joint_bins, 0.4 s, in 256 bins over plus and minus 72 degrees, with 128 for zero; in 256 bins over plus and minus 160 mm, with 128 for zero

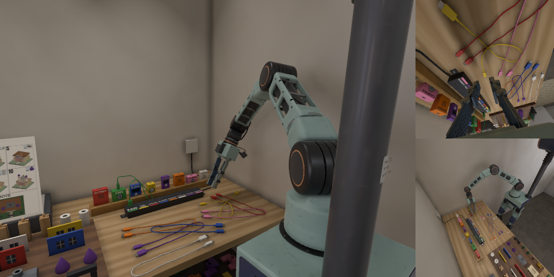R joints 36 55 13 75 18 62 62, 585 -155 101, 7 46 -88, -99 17 1, 28. Torso joints 434. Camera -192 448 518, 78 -58 -22, -59 -80 0

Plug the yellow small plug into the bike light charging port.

133 136 133 126 133 129 122 52 128
